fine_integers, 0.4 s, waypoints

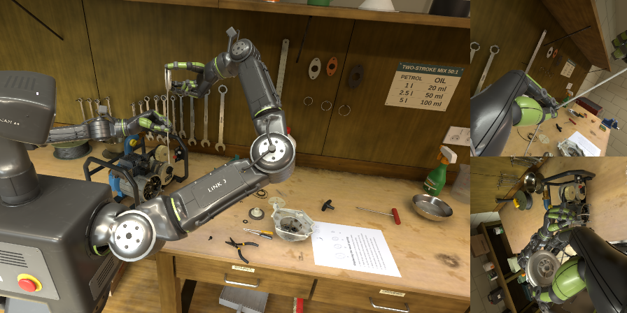R 420 -169 549, -25 97 -1, 55 13 -83, 61, tips 14 6 124, 24 82 125, 6 83 125, -10 43 56, -22 41 51. L 490 -126 356, -19 -96 -21, -87 26 -42, 0, tips 15 -42 126, 25 -50 126, 7 -49 126, -10 -42 57, -22 -41 52. Camera -355 -447 770, 86 9 -50, 14 -99 7
41976,-16942,54903,-14468,-6537,-2688,6100,1438,626,12414,2400,8192,12530,586,8261,12518,-1000,4323,5572,-2203,4142,5083,48976,-12584,35611,8934,-17735,12608,0,1486,-4202,12566,2450,-4984,12557,691,-4897,12574,-1008,-4219,5721,-2154,-4095,5188

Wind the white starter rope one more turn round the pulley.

41939,-16959,54934,-14467,-6540,-2687,4602,1573,2810,12215,2280,7273,12447,591,7177,12322,-1029,4261,5597,-2171,4141,5076,54333,-10363,40244,7636,-21018,14121,0,1565,-5489,12166,2209,-4307,12369,627,-4459,12362,-1000,-4219,5706,-2102,-4071,5248
